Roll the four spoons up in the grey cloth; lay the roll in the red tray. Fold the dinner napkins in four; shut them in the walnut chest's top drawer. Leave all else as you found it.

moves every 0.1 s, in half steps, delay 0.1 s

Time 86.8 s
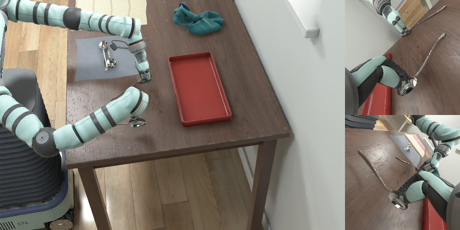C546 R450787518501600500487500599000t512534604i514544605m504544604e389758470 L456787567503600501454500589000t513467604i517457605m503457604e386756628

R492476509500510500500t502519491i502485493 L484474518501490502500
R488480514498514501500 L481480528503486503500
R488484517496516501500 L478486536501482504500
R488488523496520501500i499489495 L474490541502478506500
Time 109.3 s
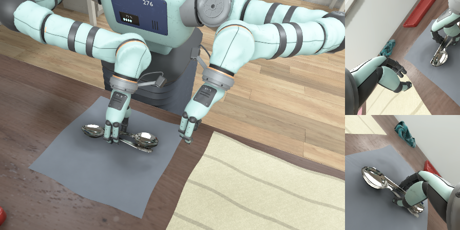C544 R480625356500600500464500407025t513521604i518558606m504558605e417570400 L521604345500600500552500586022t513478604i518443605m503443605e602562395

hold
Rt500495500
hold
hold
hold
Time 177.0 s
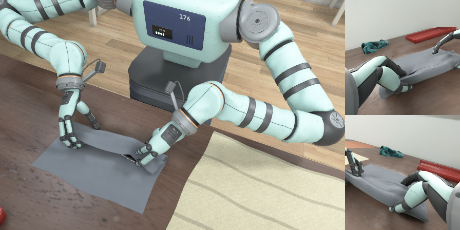C544 R460624353550581469465487407061t512502605i517575605m504576605e388591434 L494624343444582514535508593018t513482605i518461604m504443606e601603357

R501496503490500503500
R501494503485500505500
R502494505482500508500e501516507
R503492508479500509500
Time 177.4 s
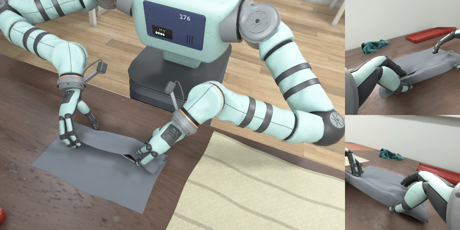C544 R460623353548580464465480409060t513503605i517575605m504576605e388593436 L494624343444582514535508593018t513482605i518461604m504443606e601603357

R503494508479500509500
R504492506480500507500
R502492505478500506500
R501494507477500508500
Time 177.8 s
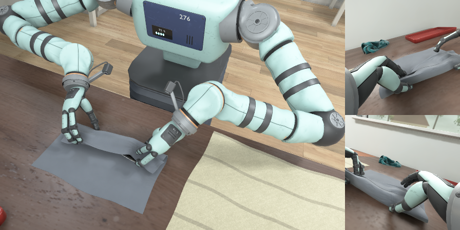C544 R461622354543576452467464413060t513503605i517575605m504576605e388598438 L494624343444582514535508593018t513482605i518461604m504443606e601603356

R501494507480500507500
R502494505485500505500
R503496503490500504500
hold
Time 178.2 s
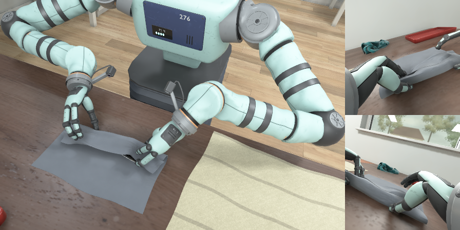C544 R461621355539571441469450419060t513503605i517575605m504576605e389603442 L494624343444582514535508593018t513482605i518461604m504443606e601603356

R501498503497500501500
hold
R500498500
R500498500t500502500i500497500m500497500e500494496
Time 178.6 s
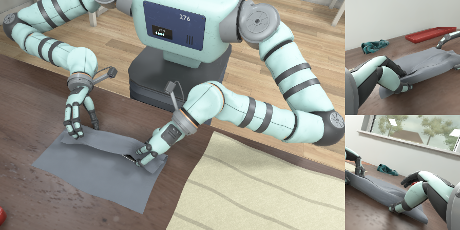C544 R461621355538569439470447421060t513503605i517575605m504576605e390604442 L494624343444582514535508593018t513482605i518461604m504443606e601603356

Rt500505500i500495500m500495500e500494496
R501498503i500495500m500495500
R501500503503500499500t500505500i500495500m500495500
Rt500504500i500495500m500495500
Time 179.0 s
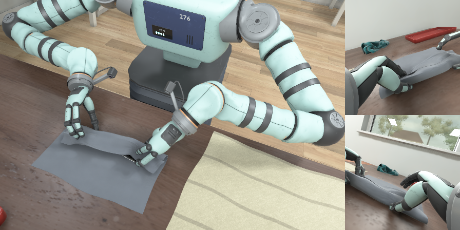C544 R461621355538569439470447421053t513506605i517571605m504572605e390604442 L494624343444582514535508593018t513482605i518461604m504443606e601603356

R499500502t500504500i500495500m500495500 Lm500506498
R501502503t500504500i500495500m500495500
R501502503503500499500t500504500i501495500m500495500
Rt499504500i501495500m500495500
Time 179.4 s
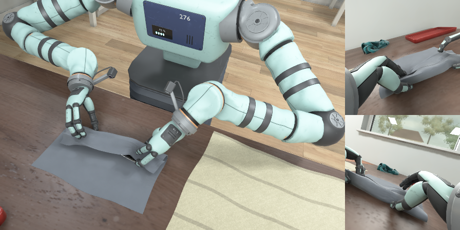C544 R461622355538570440470448420044t513509605i517565605m504566605e390604442 L494624343444582514535508593018t513482605i518461604m504444606e601603356

R502500501t499504500i500495500m500495500
R502502501t499505500i500495500m500495500
R501502503501500498500t500505500i500495500m500495500
R501500503503500499500t500505500i500495500m500495500
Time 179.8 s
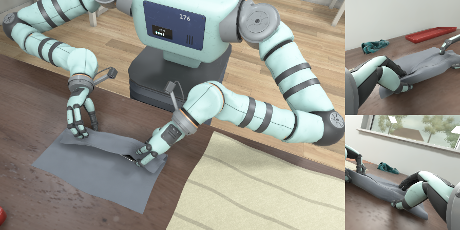C544 R461623356539571441469449420034t513513605i518559605m504560605e390604442 L494624343444582514535508593018t513482605i518461604m504444606e601603356

Rt500505500i500495500m500495500
Rt500505500i500495500m500495500
Rt499506500i500495500m500495500
Rt499506500i500495500m500495500
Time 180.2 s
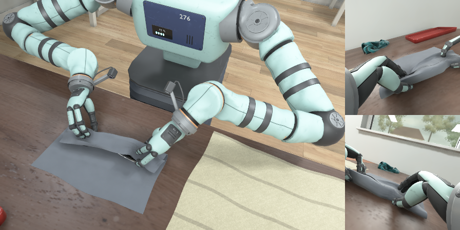C544 R461623356539571442469450419024t513518605i518553605m504554605e390604442 L494624343444582514535508593018t513482605i518461604m504444606e601603356

Rt499506500i500495500m500495500
Rt500507500i500495500m500494500
Rt500507500i500495500m500494500
Rt500507500i500494500m500494500
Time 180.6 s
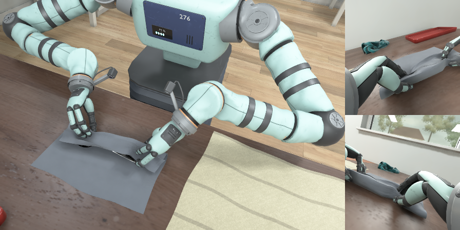C544 R461623356539571442469450419012t513523605i518548606m504548606e390604442 L494624343444582514535508593018t514483605i518461604m504444606e601603356

Rt500508499i500494499m500494499
Rt499508499i500493498m500493499
Rt499509499m500493498
Rt499504499i499500500m500497498
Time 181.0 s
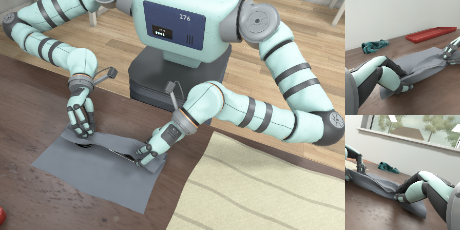C544 R461623356539571442469450419002t514528605i518542605m504545607e390604442 L494624343444582514535508593018t514483605i518461604m504444606e601603356

Rt500510497i499497499m500494497
Rt500514495i499493497m500493496
Rt501516495i499492497m500492497
Rm500491496
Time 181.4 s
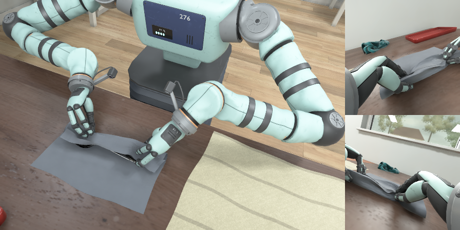C544 R461623356539571441469450419001t513530605i518541605m503545607e390604442 L494624343444582514535508593018t514483605i518461604m504444606e601603356

hold
Ri499492497
hold
hold
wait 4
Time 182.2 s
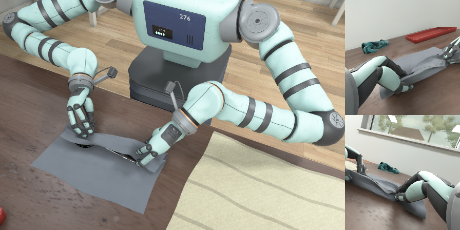C544 R461622356539571441469450419000t513530606i517541605m502544607e390604442 L494624343444582514535508593018t514483605i518461604m504444606e601604356

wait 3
L501498503497502501500
L501498503493502501500t499491498i500497500m500500499
L500496504490500504500t499503500i501480503m500491500
L502494505487500506500t499511500i500469501m500485500
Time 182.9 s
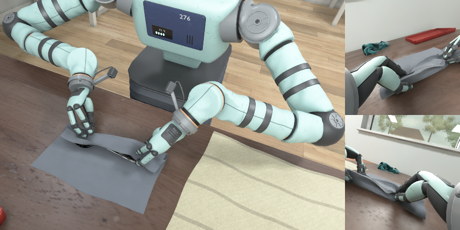C544 R461622356539571441469450419000t513530606i517541605m502544607e390604442 L494624343443581511536512593018t514481605i518459605m504443605e601604357

L502494505483500506500t499514500m500485500
L502494505483500506500i499483499m500491500
L501494507484500507500t500505500i500493499
L501494507484500509500
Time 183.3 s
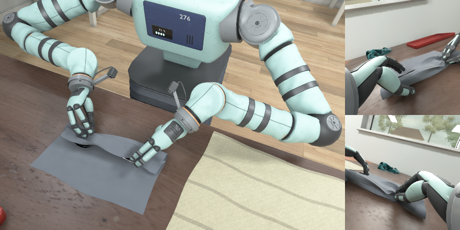C544 R461622356539571441469450419000t513530606i517541605m502544607e390604442 L495623343439580502535525591052t513493605i518429606m504428606e602608360

L502494505482500508500
L502494505483500506500
L502494505483500506500
L502494505483500506500
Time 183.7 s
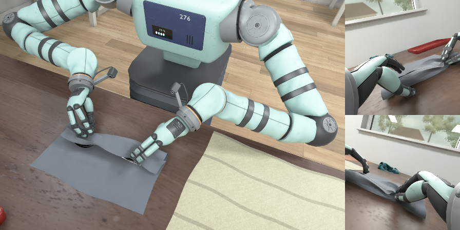C544 R461622356539571441469450419000t513530606i517541605m502544607e390604442 L495622344435576491533538586054t513495605i518428605m504427606e604612364

Rm502492496 L502494505487500506500
Ri499492497 L500496504492500503500
L500496504495500502500
R499502502
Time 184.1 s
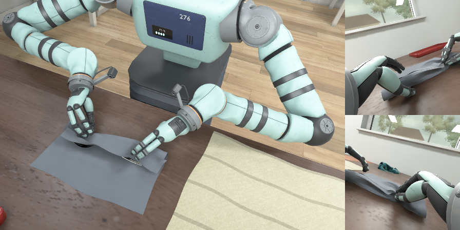C544 R461622356539571441469450419000t513530606i517541605m503544607e390604442 L495621345433573485532547583054t513495605i518428605m504427606e605615367

L500498500
Rt501516495 L500498500
hold
hold
L502496501501500498500t500496500i500505500m500506500
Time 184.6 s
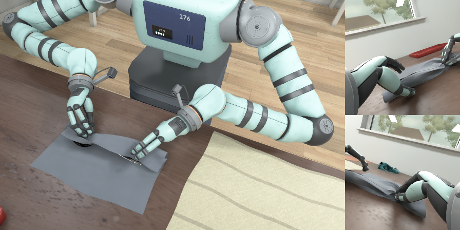C544 R461623356539571441469450419000t513530606i517541605m503544607e390604442 L495621345433572485532547582054t513495605i518428605m504427606e605616367

L502494501502498494500t500491500i500511500m500511500
L503490499504496491500t500490500i500511500m500512500
L505486498504496489500t500490500i500512500m500513500e490476477
L507484499506496485500t500490500i500509500
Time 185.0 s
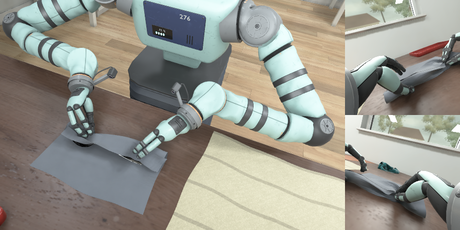C544 R461623356539571441469450419000t513530606i517541605m503544607e390604442 L496621344436575485532545584039t513488605i518437606m504437606e604614365

L507482499507496481500t500489500
L507480499507494481500t500498499m500502499
L508480497507494481500t500495498i500506499m500505499
L508482497508494480500t500496500i500502500m500502500
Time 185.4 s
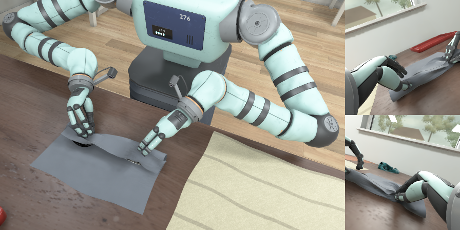C544 R461623356539571441469450419000t513530606i517541605m503544607e390604442 L497618344446583487534536587020t513478605i518445606m504445606e601608359

L508484497508494480500t500495499i500502499m500501499
L509484495507496481500t500493499i500504499m500501500
L509486495507498481500t500501500i499500500m499500500
L509490495508498480500t500498500i500501500m500501500
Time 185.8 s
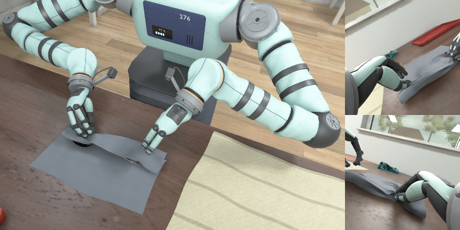C544 R461623356539571441469450419000t513530606i517541605m503543607e390604442 L500615342459591490535526590012t513473604i518449605m504448605e596602354

L509492493508496480500t500502501i500497501m500499500
L509492493508496480500
L509492493508498480500
L511492494506498479500
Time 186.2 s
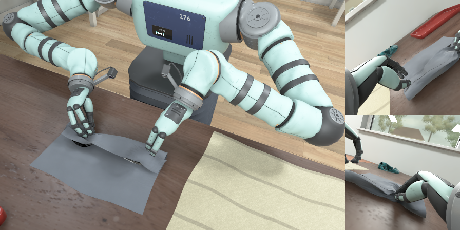C544 R461623356539571441469450419000t513530606i517541605m503543607e390604442 L502614341474596495536514592013t513473604i518448605m504447605e592595349

L511494494507498481500
L506494496507498483500
L506494496506500485500
L505494498504500491500
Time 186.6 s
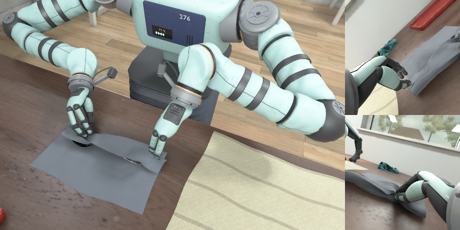C544 R461623356539571441469450419000t513530606i517541605m503543607e390604442 L505613339488599500536504593014t513474605i518447606m504447605e589588347

L504496500502498494500
hold
hold
hold
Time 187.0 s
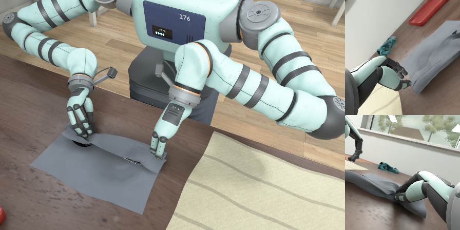C544 R461623356539571441469450419000t513530606i517541605m503543607e390604442 L506613339493600502535500594014t513474605i518447606m504447605e588586346

R500500500 L500498500
R499500497 L498498499 B499500500
R498498495 L497496497 B497500500
R499498493 L498496495 B496500500
R497498492 L497496492 B495500500
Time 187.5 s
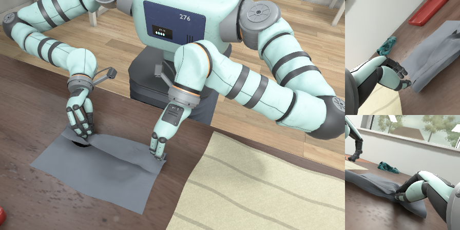C544 R461623355539571442469450419000t513530606i517541605m503543607e390604443 L505613339493600502535500594014t513474605i518447606m504447605e588586346

R496500490 L496498490 B493500500
R494500487 L494498487 B492500500
R495498485 L495496485 B491500500
R493498480 L494496483 B490500500
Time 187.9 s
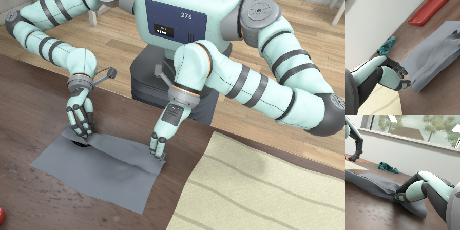C544 R461623356539571441469450419000t513530606i517541605m503543607e391603444 L505613339493600503535500593014t513474605i518447606m504447605e589587349

R493498480e501492486 L493496480 B489500500
R493498480e501492486 L491496479 B488500500
R490500477e503496486 L492498477 B487500501
R491498475e504496484 L491498475 B487500501
